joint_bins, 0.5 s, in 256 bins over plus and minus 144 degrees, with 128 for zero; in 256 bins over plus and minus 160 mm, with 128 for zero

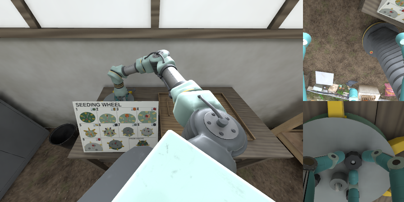R joints 92 42 -114 75 -106 80 88, 572 -330 889, 0 0 -100, -19 98 0, 34, tips 0 -25 146, 22 12 146, -22 13 146. L joints 117 35 -92 91 -114 129 -79, 497 190 1209, 0 0 -100, 0 -100 0, 142, tips 0 82 147, 71 -41 147, -71 -41 147. Torso joints 408. Base. Head -50 46. Camera 79 -62 1444, 44 -53 -72, -77 -64 0

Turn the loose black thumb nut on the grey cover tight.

128 128 127 128 129 127 94 47 128 131 128 125 126 128 131 126 128 128 128 128 128 128 128 128 255 128 128 128 128 128 128 128 128 128 128 128 128 128 128 128
